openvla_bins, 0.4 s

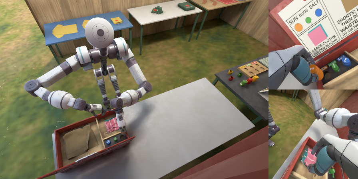R -335 234 1328, 2 71 71, 93 -27 25, 39, tips 21 29 153, 30 88 155, 6 88 154. L -108 347 1239, 5 69 72, -40 -65 65, 31, tips 21 -31 153, 30 -83 154, 6 -82 154. Base. Camera 1369, 0 -62 -78

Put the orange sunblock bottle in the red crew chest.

128 128 128 128 128 128 83 128 128 128 128 128 128 128 128 128 125 159 142 128 128 128 35 128 128 128 128 128 128 128 128 128 128 128 128
